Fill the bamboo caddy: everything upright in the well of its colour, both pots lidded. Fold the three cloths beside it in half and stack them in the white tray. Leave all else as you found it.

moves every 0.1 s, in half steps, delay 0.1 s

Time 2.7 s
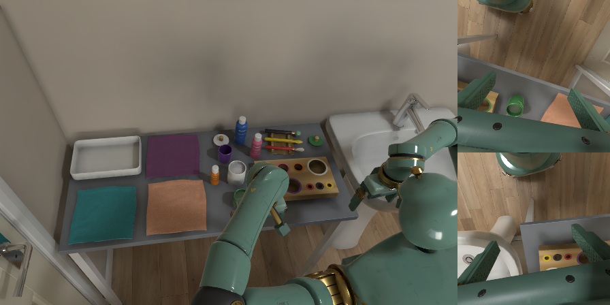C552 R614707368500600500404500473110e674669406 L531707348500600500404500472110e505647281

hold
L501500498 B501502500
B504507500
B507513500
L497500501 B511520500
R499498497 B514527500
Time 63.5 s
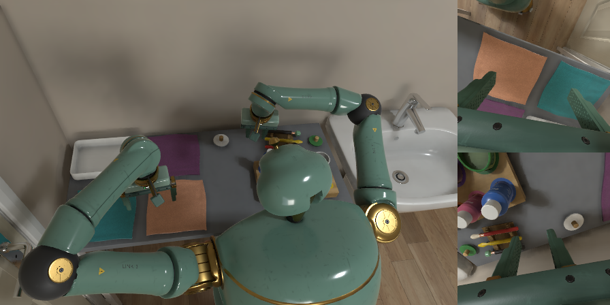C552 R532712432501598521400500502040e606665420 L460707363500600500404500471110e434647295

R447542546
R448542544e448538505
R448542544
R448542544
R450544545
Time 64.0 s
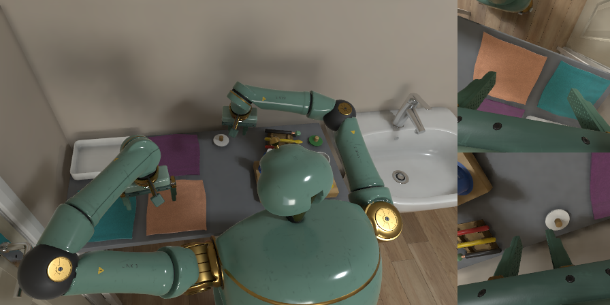C552 R518723445501598521400501502037e591673421 L460707363500600500404500471110e434647296

R453540542502498501497
R458536535
R469532524
R481530516
R489530511
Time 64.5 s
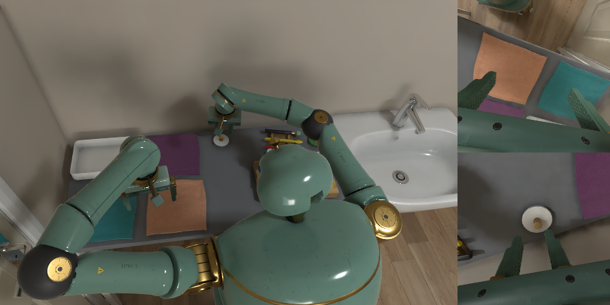C552 R508732453501598521400501502034e576681418 L460707363500600500404500471110e434647296

R494530504
R497532501
R500532500
R501528498
R501522498
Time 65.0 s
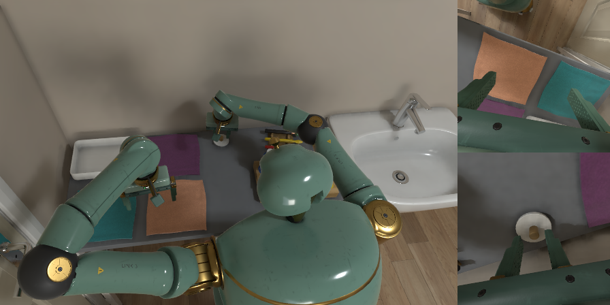C552 R506741455501598522400500502034e574686418 L460707363500600500404500471110e434647296

R501512498
hold
hold
R498500499500500500488
R499504497
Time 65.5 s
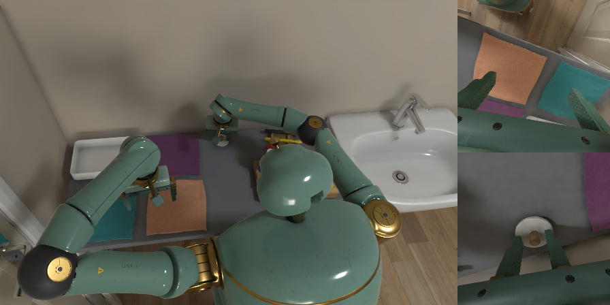C552 R506744455501598522400500502029e575688419 L460707363500600500404500471110e434647296

hold
hold
R500498500
R500498500500500500490
hold
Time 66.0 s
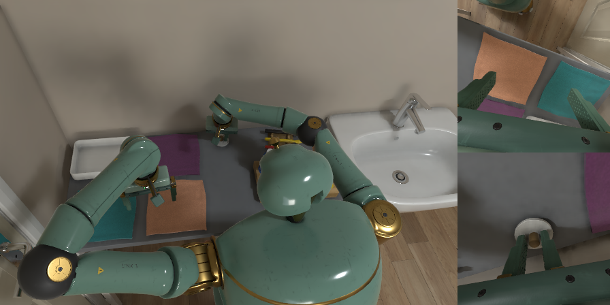C552 R506744455501598522400500502015e574688419 L460707363500600500404500471110e434647296

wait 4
R501488498
R501476498
R503462499
R509456499
R527456496
